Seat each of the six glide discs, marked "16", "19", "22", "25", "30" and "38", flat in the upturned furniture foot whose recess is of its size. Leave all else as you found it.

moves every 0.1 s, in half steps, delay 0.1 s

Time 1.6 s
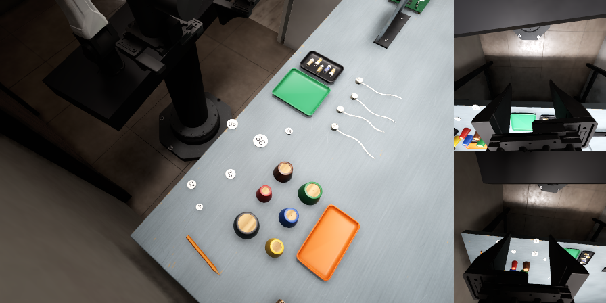C567 R459607347501600501552499585075 L501631410500600502553498585075

hold
R506502492498500499500
R514504480494502495500
R528508462490504489500
R543510445485506480500
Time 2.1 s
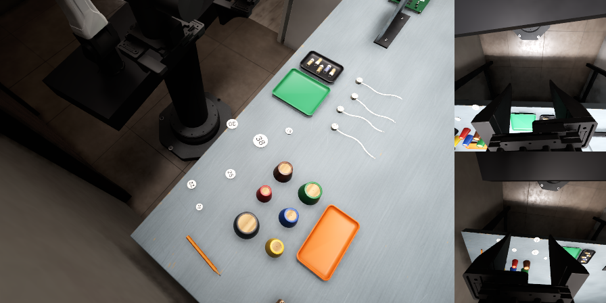C567 R461607344504600497553500584075 L501631410500600502553498585075

R552516434482506477500
R554518430480506476464
R554522430479506478500
R553524432480506476500
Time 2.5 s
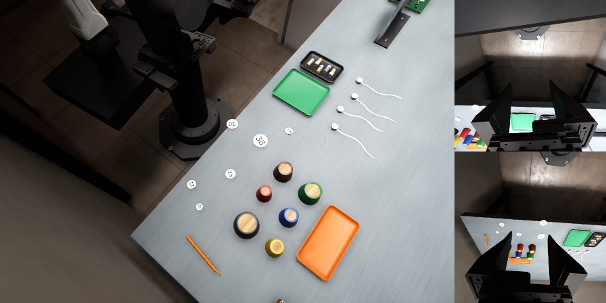C567 R471610331520597484557502582049 L501631410500600502553498585075

R553526432482506477500
R553526432482508477500
R555530433483508475500
R553534436483508475500
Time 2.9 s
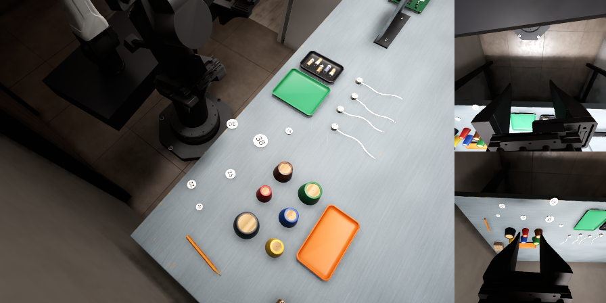C567 R482615318535589471561502579039 L501631410500600502553498585075

R552540434483508475500
R554542434483508475500
R550550437482506477500
R549558441484506477500
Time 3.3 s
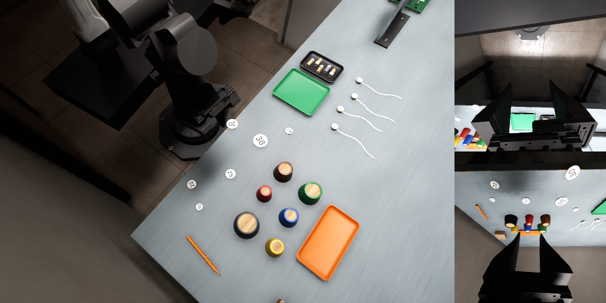C567 R493623305547577458565501576039 L501631410500600502553498585075

R538562454487506481500
R526558468492504488500
R515548482496502494500
R507536490497502497500
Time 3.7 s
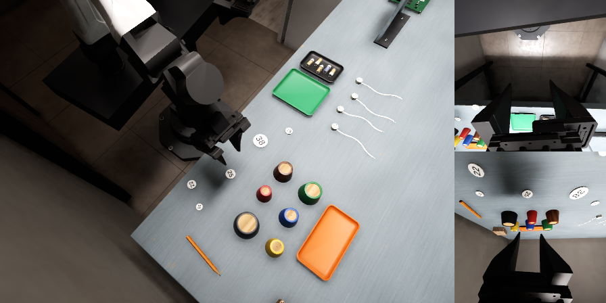C567 R499633298553570452567500574039 L501631410500600502553498585075

R502526496
R496518498
R498512499
hold
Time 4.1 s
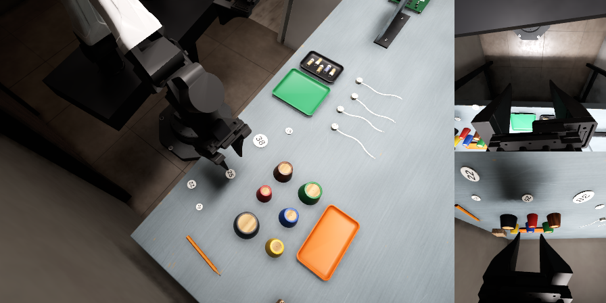C567 R499636297554568451567500574039 L501631410500600502553498585075

hold
hold
R496528500499500506500
R495550502495496511500
R490572502494494513500
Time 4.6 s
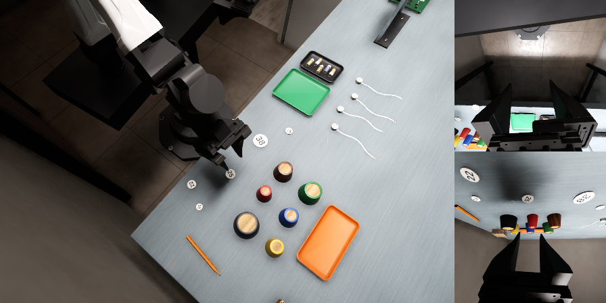C567 R499638297553569451567502575039 L501631410500600502553498585075

R490574502494494513500
R494562499
R495544498
R496526498
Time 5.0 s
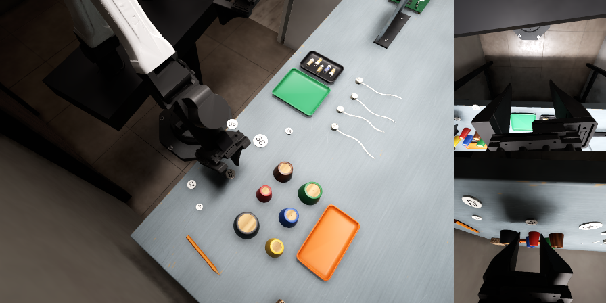C567 R498651297550571450564508576039 L501631410500600502553498585075

R497518501
hold
hold
R497506501
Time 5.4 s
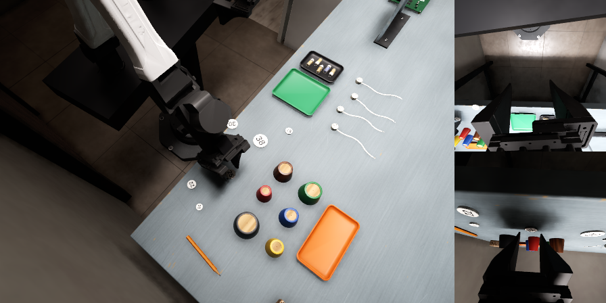C567 R498653297550571450564509576039 L501631410500600502553498585075

R497506501
hold
R499510502
R500514504
R500514504
R501512503
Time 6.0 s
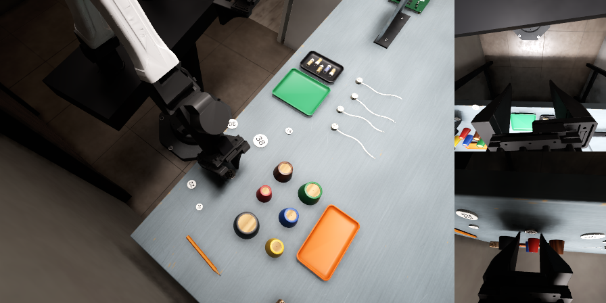C567 R498654297550571450564509576039 L501631410500600502553498585075

hold
R499508502
hold
hold
R499506502500500500481
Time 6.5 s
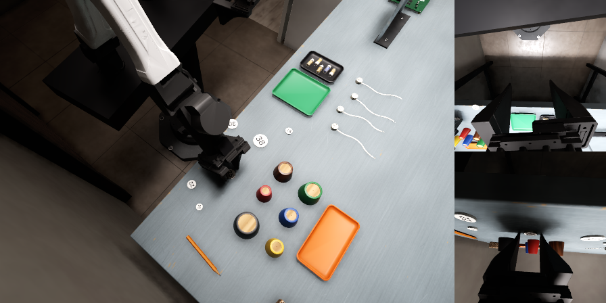C567 R498655297550571450564509576039 L501631410500600502553498585075

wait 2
R498506504501500503500
hold
R498508504502500501494
hold
R498506504
hold
R501500503
R504486502500500500500
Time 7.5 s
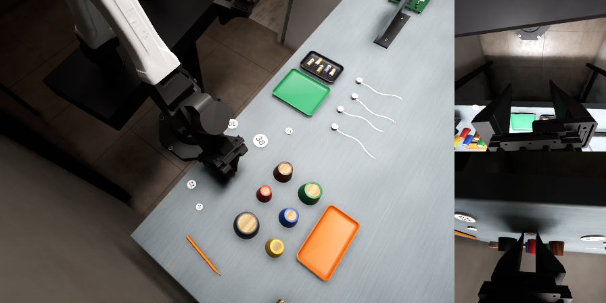C567 R498655297550570450564509576024 L501631410500600502553498585075

R509468500498500499500
R514450498497500497500
R531438494496496494500
R553432495494494493500
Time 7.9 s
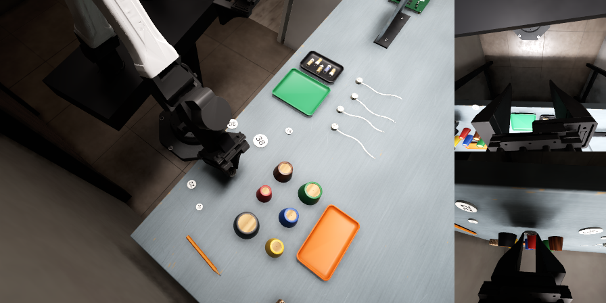C567 R500648297551570450563509577024 L501631410500600502553498585075

R570442496494490493500
R581460501494488493500
R588476500494486493500
R594486501494484493500
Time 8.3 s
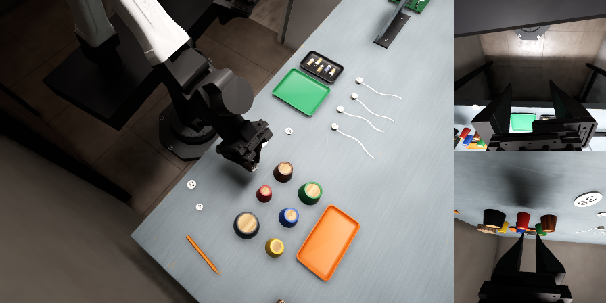C567 R515639297559565451558509581024 L501631410500600502553498585075

R587494502496486494500
R572504502496488494500
R551512503497492497500
R532516501499494497500
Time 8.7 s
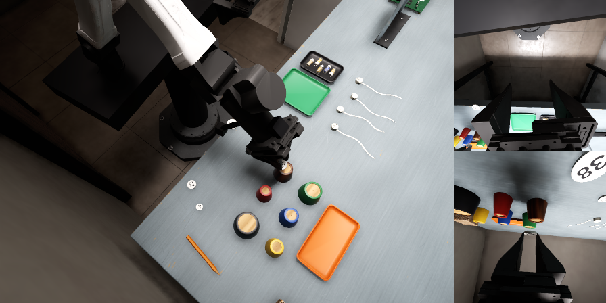C567 R529639297565561454552509585024 L501631410500600502553498585075

R519514502
R513508501
R509504500498498499500
hold
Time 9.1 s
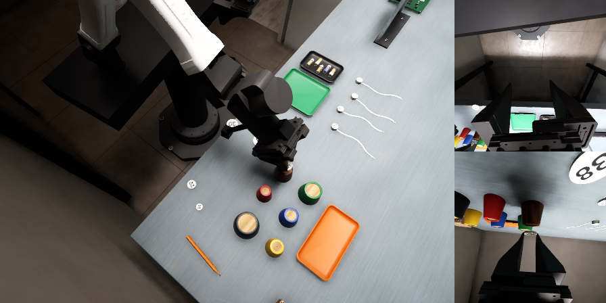C567 R531641298565561455551509586024 L501631410500600502553498585075

hold
hold
R504506495
R501512492498500499500
R504514495
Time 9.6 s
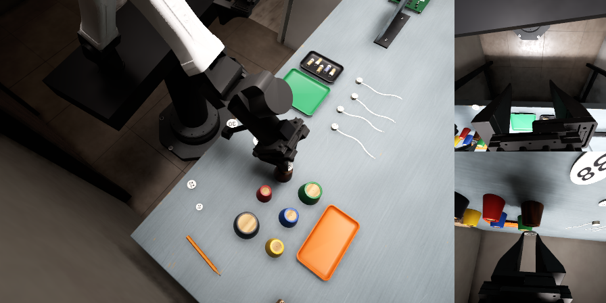C567 R531642297565561455551509586024 L501631410500600502553498585075

R501516498500500500500
R500516500
R499514502
R497506501
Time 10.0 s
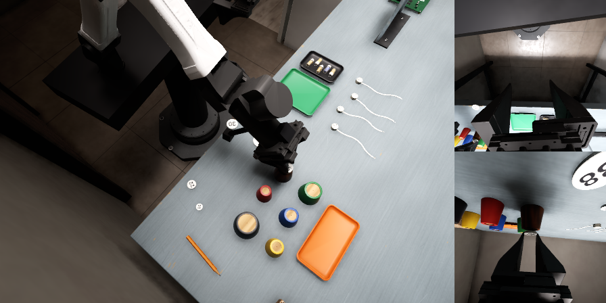C567 R531644297566560455551509586024 L501631410500600502553498585075

R494498499498500499500
hold
R494498499
R498494499499500497500
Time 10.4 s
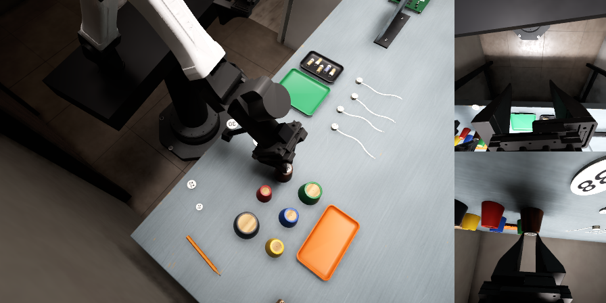C567 R530644297565561455551509586024 L501631410500600502553498585075

hold
hold
R501492498498500499513
hold
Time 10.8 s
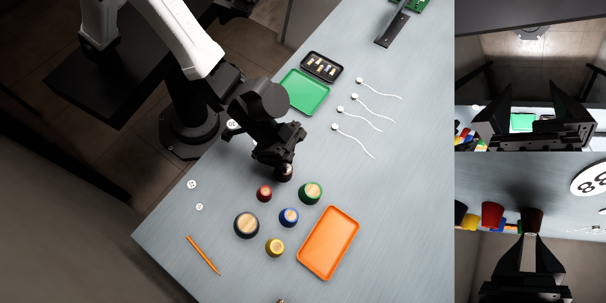C567 R531645297566560455551509586036 L501631410500600502553498585075

hold
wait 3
R498480504
R494468513500500500507
R476462529501502503500
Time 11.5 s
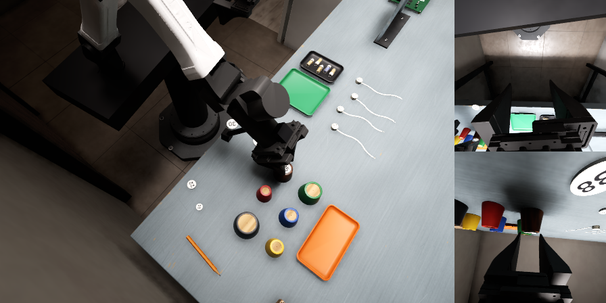C567 R530643298566560455551509586037 L501631410500600502553498585075

R458464549504502506500
R443480564505502509500
R440494565505500509500
R437508566505500509500
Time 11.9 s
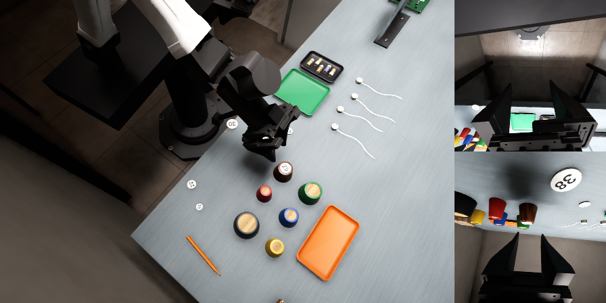C567 R523637307563563455551509585044 L501631410500600502553498585075

R437516566506502507500
R439522567506502507500
R443524564506500507500
R443528562504500506500
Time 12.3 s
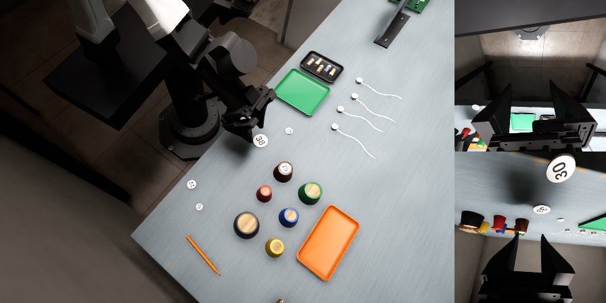C567 R511641320560568458551509586044 L501631410500600502553498585075

R446534557504502506500
R454540547504502506500
R466542535504500506500
R482532520
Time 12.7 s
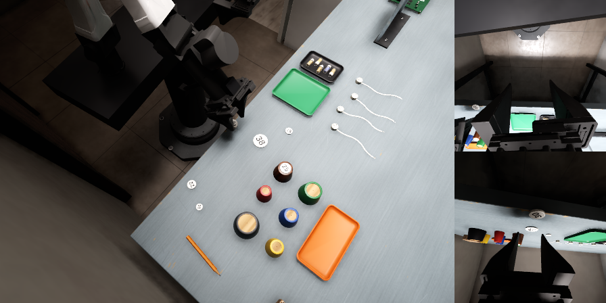C567 R501649330556573460550508586044 L501631410500600502553498585075

R491524509
R496516505499502502500
R494512504
R497508503
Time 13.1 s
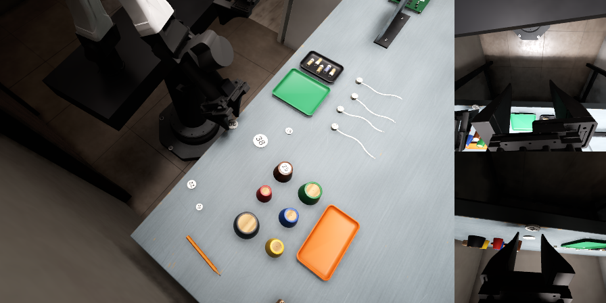C567 R499653332555573460550509586044 L501631410500600502553498585075

hold
hold
hold
R504506502500500500500
R508510501
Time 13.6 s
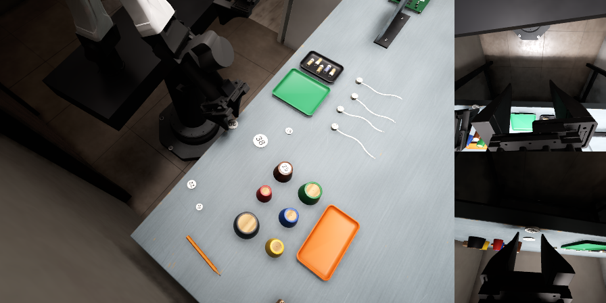C567 R499653332555573461550509586044 L501631410500600502553498585075

R506512501
R504510500
hold
R503504499
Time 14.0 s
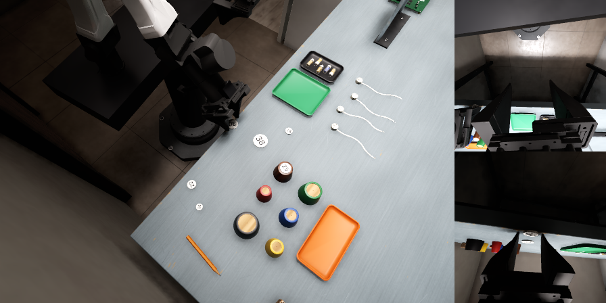C567 R500655333555574461550509586044 L501631410500600502553498585075

hold
hold
R499504502500502500481
hold
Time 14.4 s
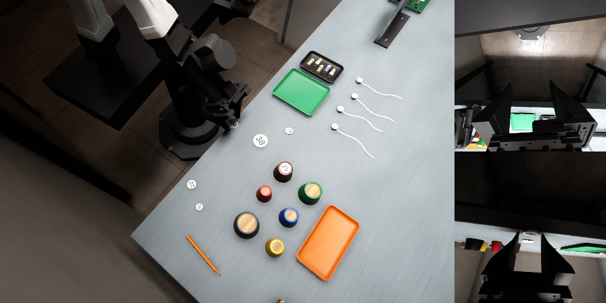C567 R500655333555573461550509586035 L501631410500600502553498585075

R498504499
hold
hold
R499504502500500500494
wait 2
R500492500
R505478498499500497500
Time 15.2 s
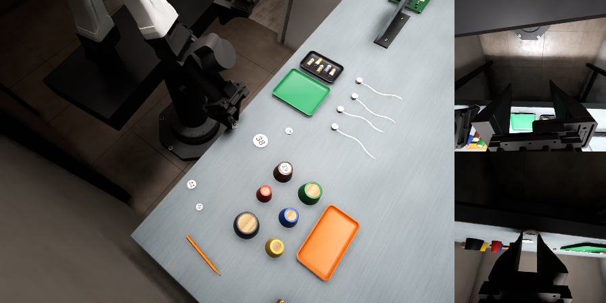C567 R500655333555573461550509586029 L501631410500600502553498585075

R512462488
R523450478
R540452459
R552458442
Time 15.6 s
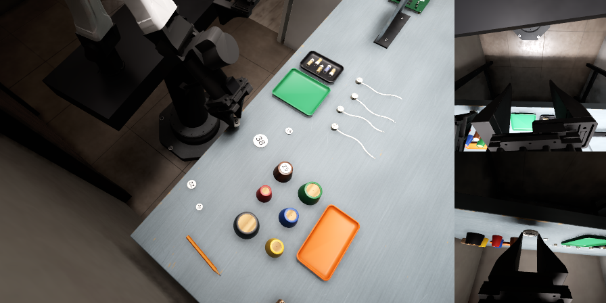C567 R504648329556573460550508586029 L501631410500600502553498585075

R561466433497500497500
R562474431
R563482430498500499500
R564484426497500497500
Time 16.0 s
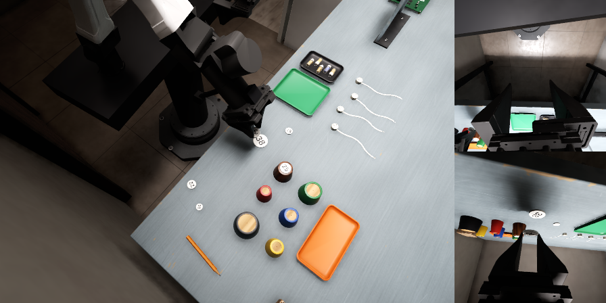C567 R516641316558571459551509586029 L501631410500600502553498585075

R566488427497500497500
R565490429499500497500
R565494429499500497500
R563496428497500497500
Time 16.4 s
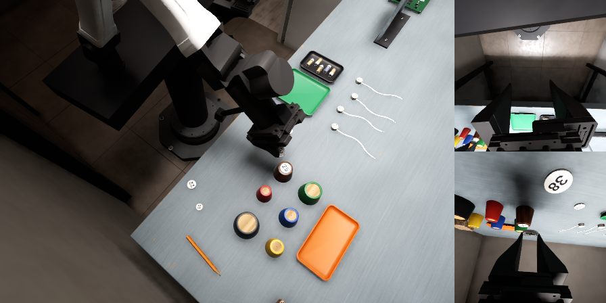C567 R529638302560568457551509585029 L501631410500600502553498585075

R563500428497500497500
R563504430
R553508441498500499500
R541512453498500499500
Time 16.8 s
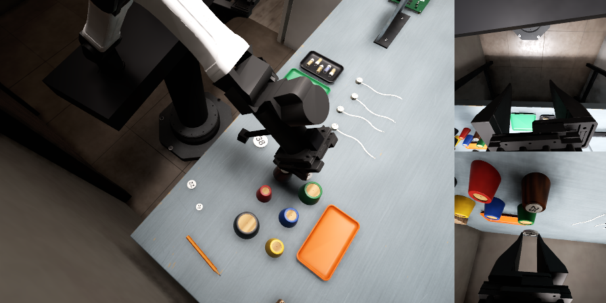C567 R542638288561565455552509585029 L501631410500600502553498585075

R526516468
R517516477500500500500
R510512487
R505510494
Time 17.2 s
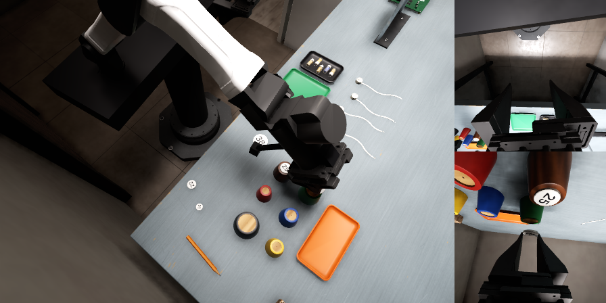C567 R546640283561565455552510585029 L501631410500600502553498585075

hold
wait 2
R498508499
R494514499501498498500
R491526500500498500500
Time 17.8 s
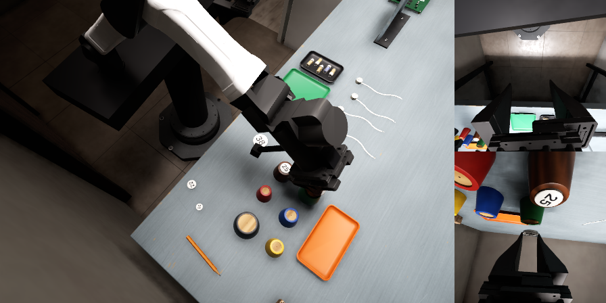C567 R546640283562564455552509585029 L501631410500600502553498585075

R490532502501500503500
R495522502
R497510497
R499502497499500497500
